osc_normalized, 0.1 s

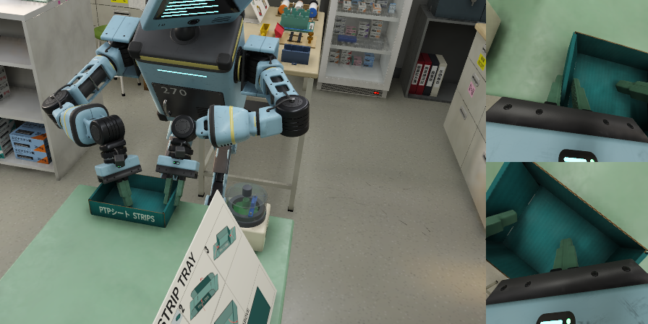R 622 -18 17, 28 32 -91, 77 -64 1, 0. L 599 103 27, 64 1 -77, 2 -100 1, 19. Base. Camera 1519 444 824, -82 -13 -56, -20 98 6

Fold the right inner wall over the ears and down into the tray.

[0.000, 0.000, 0.000, 0.000, 0.000, 0.000, 1.00, 0.000, 0.004, -0.001, -0.003, -0.003, -0.001, 0.76, 0.000, 0.000, 0.000]
